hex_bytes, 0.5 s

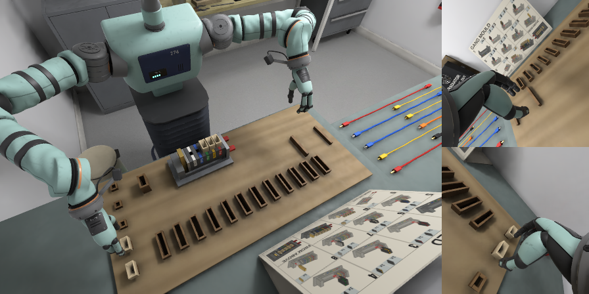R -253 564 131, 0 100 1, 46 1 -89, 35, tips 13 7 104, 12 72 105, 6 36 62. L 236 480 517, 0 100 1, -46 -1 89, 35, tips 12 -16 104, 18 -63 106, 4 -64 106. Camera 646, 0 81 59, 100 1 0

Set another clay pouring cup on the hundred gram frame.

7E68138BC8008008009058008008008008008008008008008057FE8008008008008F0800800800800800800800800800
